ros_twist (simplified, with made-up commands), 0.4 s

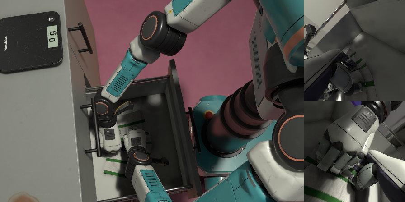R 438 65 362, 1 0 -100, -12 99 0, 0, tips 15 37 122, 21 52 120, 3 50 123, -13 48 119, -28 50 106. L 352 63 363, 1 -1 -100, -13 99 -1, 48, tips 15 -16 122, 21 -79 123, 4 -79 123, -13 -80 119, -27 -81 107. Camera 312 281 1497, 0 -32 -95, -100 1 0

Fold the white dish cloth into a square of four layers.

right_twist: {linear: {x: 0.002, y: -0.002, z: 0.000}, angular: {x: 0.00, y: 0.00, z: 0.00}}
right_gripper: {position: 0.000}
right_thumb: {thumb_x: 0.000, thumb_y: 0.000, thumb_z: 0.000}
right_index: {index_x: 0.000, index_y: 0.000, index_z: 0.000}
right_middle: {middle_x: 0.000, middle_y: 0.000, middle_z: 0.000}
right_ring: {ring_x: 0.000, ring_y: 0.000, ring_z: 0.000}
right_little: {little_x: 0.000, little_y: 0.000, little_z: 0.000}
left_twist: {linear: {x: 0.005, y: -0.006, z: -0.001}, angular: {x: 0.00, y: 0.00, z: 0.00}}
left_gripper: {position: 0.048}
left_thumb: {thumb_x: 0.000, thumb_y: 0.000, thumb_z: 0.000}
left_index: {index_x: 0.000, index_y: 0.000, index_z: 0.000}
left_middle: {middle_x: 0.000, middle_y: 0.000, middle_z: 0.000}
left_ring: {ring_x: 0.000, ring_y: 0.000, ring_z: 0.000}
left_little: {little_x: 0.000, little_y: 0.000, little_z: 0.000}
